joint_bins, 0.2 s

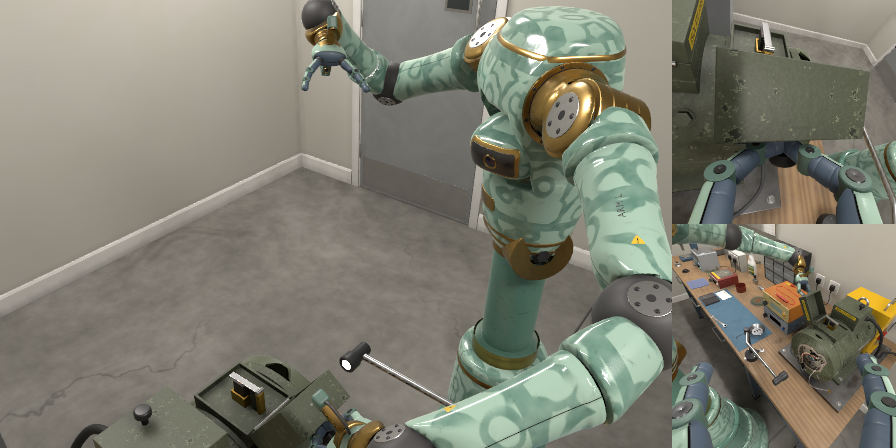R joints 46 50 -18 119 120 -80 50, 312 -95 1451, -6 90 -44, 99 11 10, 83, tips 0 -50 96, 0 49 97. L joints 23 71 -34 68 -45 70 -168, 372 363 1212, 33 -74 -58, -79 -55 25, 0, tips 0 4 94, 0 -3 94. Torso joints 706. Camera 398 795 1736, -8 -85 -51, -100 10 -1

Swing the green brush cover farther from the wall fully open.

128 128 128 128 128 128 128 255 128 128 128 128 128 128 124 137 131 128 134 133 125 59 128 133 129 128 122 130 128
